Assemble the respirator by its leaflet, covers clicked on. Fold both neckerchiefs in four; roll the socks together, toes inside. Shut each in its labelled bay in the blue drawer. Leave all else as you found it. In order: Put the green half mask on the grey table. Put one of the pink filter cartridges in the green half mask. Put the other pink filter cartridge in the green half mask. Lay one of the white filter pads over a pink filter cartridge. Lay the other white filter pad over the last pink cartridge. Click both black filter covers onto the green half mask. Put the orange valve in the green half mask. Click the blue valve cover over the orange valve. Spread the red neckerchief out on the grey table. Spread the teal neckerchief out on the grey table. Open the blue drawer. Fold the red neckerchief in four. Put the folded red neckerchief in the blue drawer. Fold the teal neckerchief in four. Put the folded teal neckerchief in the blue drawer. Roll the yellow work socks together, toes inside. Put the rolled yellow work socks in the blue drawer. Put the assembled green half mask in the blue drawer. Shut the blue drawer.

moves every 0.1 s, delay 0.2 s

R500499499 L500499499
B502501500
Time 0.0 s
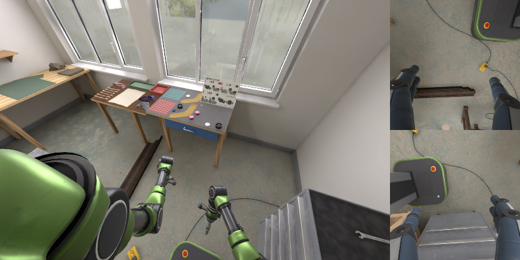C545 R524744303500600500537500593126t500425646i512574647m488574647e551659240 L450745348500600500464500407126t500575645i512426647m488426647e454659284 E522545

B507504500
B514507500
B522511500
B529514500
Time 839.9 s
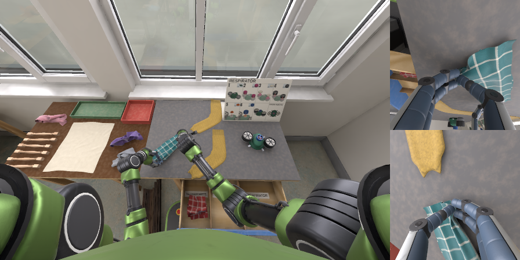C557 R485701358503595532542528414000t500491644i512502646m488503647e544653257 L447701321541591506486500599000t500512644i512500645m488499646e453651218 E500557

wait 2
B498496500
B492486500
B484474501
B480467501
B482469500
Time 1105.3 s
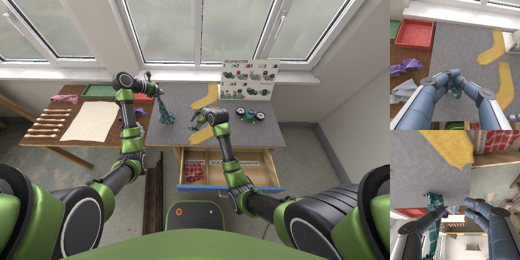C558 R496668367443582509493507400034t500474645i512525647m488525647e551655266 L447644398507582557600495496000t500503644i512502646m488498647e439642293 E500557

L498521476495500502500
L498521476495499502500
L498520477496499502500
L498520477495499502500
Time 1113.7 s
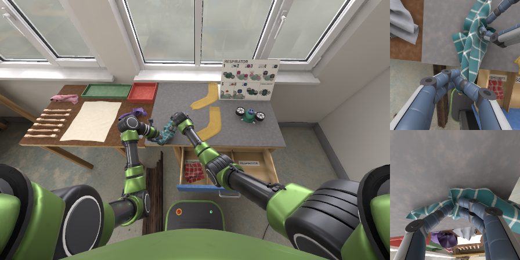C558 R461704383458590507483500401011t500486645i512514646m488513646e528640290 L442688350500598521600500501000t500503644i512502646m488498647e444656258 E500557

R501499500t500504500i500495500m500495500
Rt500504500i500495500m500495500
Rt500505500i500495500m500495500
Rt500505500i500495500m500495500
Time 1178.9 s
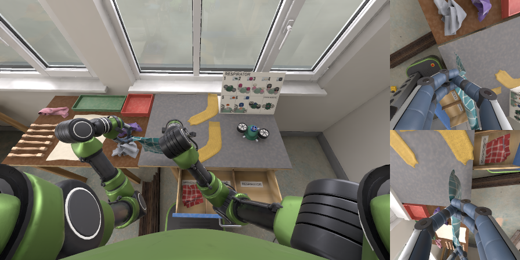C557 R474641331480595522499522403000t500496646i512502647m488501647e533654265 L421643333510599512539485591000t500503643i512498646m488502646e437657263 E500557

R500505482498500500500 L500505483494488498500
R500507483498499500500 L500506484494488498500
R500508484498499500500 L501508484494488498500
R501508484498500500500 L501508484494489498500
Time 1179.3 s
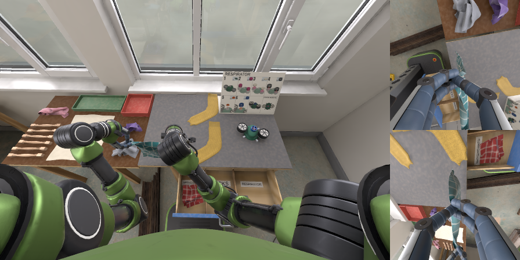C557 R473643325480596520499520402000t500496646i512502647m488501647e535655263 L421645328511599506525491596000t500503643i512498646m488502646e439657259 E500557

R501508484498500500500 L500509485494489498500
R500509485 L499509486494490498500
R500512488 L500511489496493499500
R500515492499500500500 L501514492
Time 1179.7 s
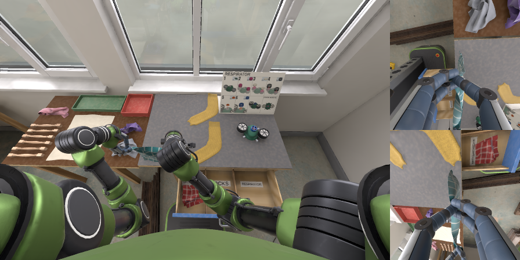C557 R473646320480596518499518402000t500496646i512502647m488501647e537656260 L421648323513599501512498599000t500503643i512498646m488502646e441658256 E500557

R501516495 L501516495499498500500
R501517497 L501517496
R501517497 L501517496
R501517497 L501517496
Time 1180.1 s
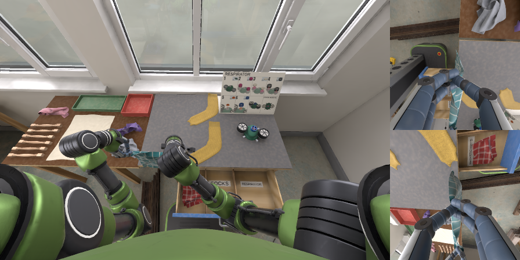C557 R473652318480596517499517402000t500496646i512502647m488501647e541657258 L421654321514599499508500600000t500503643i512498646m488502645e444658251 E500557

R501517496 L501517497
R501517497 L501516497501501500500
R501515501 L501514501502503501500
R501513506 L501513506502506502500
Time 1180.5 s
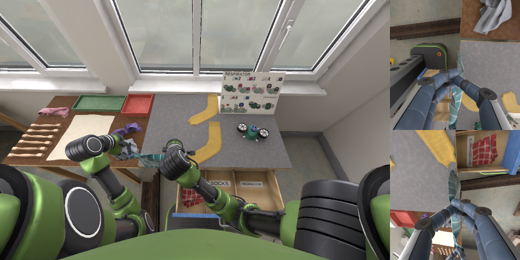C557 R473658318480596517499517402000t500496646i512502647m488501647e545657256 L421660320514599499508500600000t500503643i512498646m488502645e447658245 E500557

R501511511 L501511511503508503500
R501510513 L502510513503509504500
R501510513 L502510513504509504500
R502510513 L502510513504510504500
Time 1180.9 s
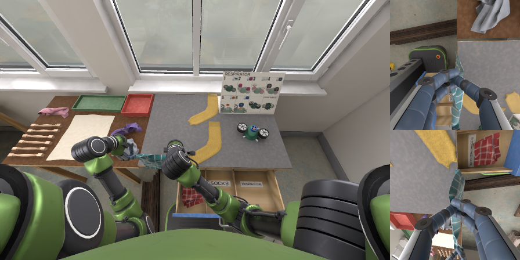C557 R473663321480596517499517401000t500496646i512502647m488501647e546657255 L421664324511599501518497598000t500503643i512498646m488502645e448658244 E500557

R502510513501500501500 L502509513504510504500
R502510513 L502509513503510504500
R501510514 L502509513504510504500
R501509514 L502510513504509504500
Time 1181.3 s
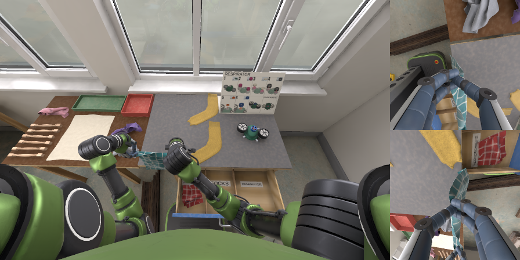C557 R473666326479596517499518402000t500496646i512502647m488501647e546657255 L421668328507600504528495596000t500503643i512499646m488502645e447658244 E500557

R501509514 L501509514503508503500
R501508514 L501508514503507502500
R501507514 L501506515502506501500
R502506515 L501506515502505500500
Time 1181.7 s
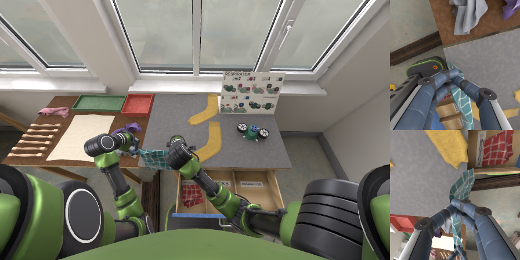C557 R473669331479596517499518402000t500496646i512502647m488501647e546657256 L421671333503600507538493592000t500502643i512499646m488502645e447658245 E500557

R502506515 L502506515502504499500
R502506516 L502506515502504499500
R501506516 L502506515502504499500
R501505516 L501505516502504500500
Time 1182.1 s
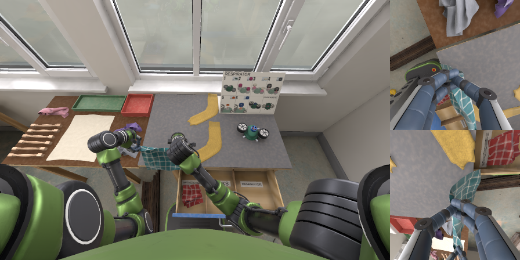C557 R474671336479596517499518402000t500496646i512502647m488501647e545657258 L422673339504600508543491590000t500502643i512499646m488502645e445658248 E500557

R501505516 L501505516502503500500
R501505514 L501505515501503500500
R502504510 L501504509
L501501505
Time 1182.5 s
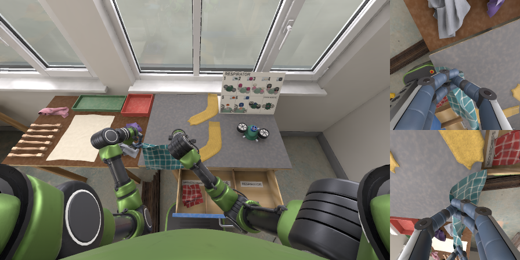C557 R474673342479596517499518402000t500496646i512502647m488501647e543657260 L422675344505599510546489588000t500502643i512499646m488502645e443658252 E500557

L501499501501501500500
hold
hold
hold
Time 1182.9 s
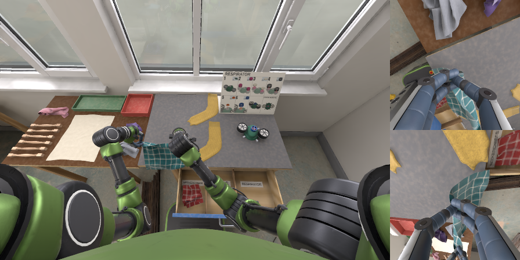C557 R474674343479596518499518402000t500496646i512502647m488501647e543657260 L422676345505599510548489587000t500502643i512499646m488502645e443658253 E500557

hold
R501501504 L501502504500501499500
R501503510 L501504510501502499500
R501505514 L501505514501503499500
R501506516 L501506516501504500500
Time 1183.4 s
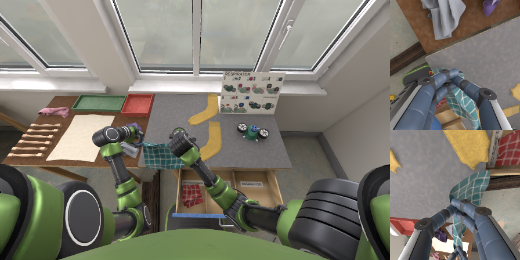C557 R474675344479596518499518402000t500496646i512502647m488501647e543657261 L422677347506599510548488587000t500502643i512499646m488502645e443658254 E500557

R501506516 L501505516502504500500
R502506516 L502505515502504500500
R502505516 L502504515501503499500
R502504516 L502503516501503499500
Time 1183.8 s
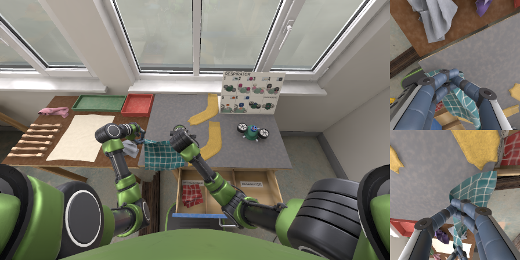C557 R474677350479596517499518402000t500496646i512502647m488501647e541656264 L422679352507599511552487584000t500502643i512499646m488502645e441658257 E500557

R501503516501500500500 L501503517501503500500
R501503516502500500500 L501503517501503500500
R501502516 L501503516501503500500
R502502516502500500500 L502503516500503500500
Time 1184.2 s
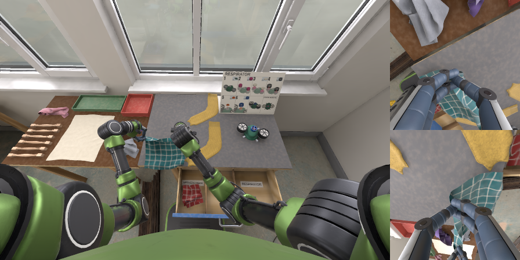C557 R475678356479596518499518402000t500496646i512502647m488501647e540655267 L422680359508599512555486582000t500502643i512499646m488502645e439657262 E500557

R502502516502500500500 L502502516500503500500
R502503516502500500500 L502502517500503500500
R501503517 L502502517500503500500
R501503517502501500500 L501502516500504500500
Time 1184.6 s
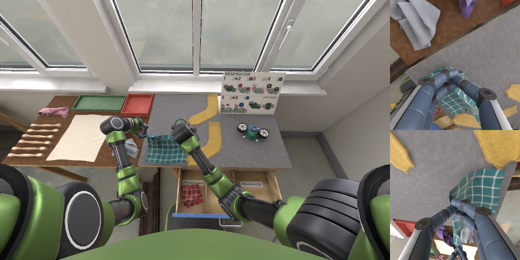C557 R475679362479596520499520402000t500496646i512502647m488501647e539655269 L423681364509599512558486580000t500502643i512499646m488502645e438656267 E500557

R502502517 L501502516
R502502516502500500500 L501502516501503500500
R502502516502500500500 L502502517501503500500
R501502516502500500500 L502502517501503500500
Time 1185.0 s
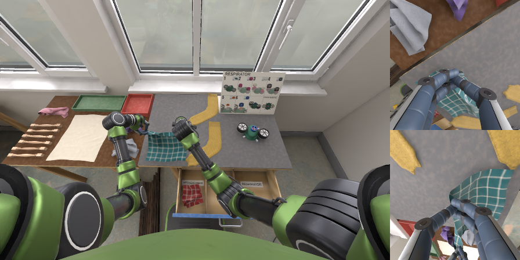C557 R475681368480595522499522402000t500496646i512502647m488501647e537654272 L423683370509599511561486578000t500502643i512499646m488502645e436655272 E500557

R502502516502500500500 L502502517500503501500
R502502516 L502501516500503501500
R502501517502500501500 L502500516501503501500
R502500517 L502499516502502500500
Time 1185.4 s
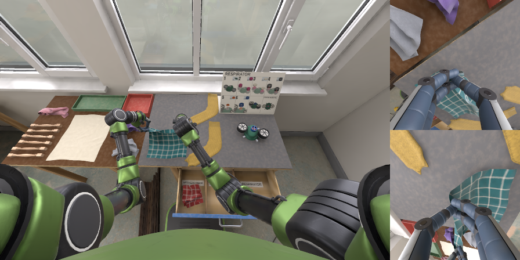C557 R475682374480595523499524403000t500496646i512502647m488501647e536652275 L423684377509599511564486575000t500502643i512499646m488502645e435653278 E500557

R502500516502500500500 L502499517502502500500
R501499516 L501499517503502500500
R501499517502500500500 L501499517
R502499517 L501499516502502501500
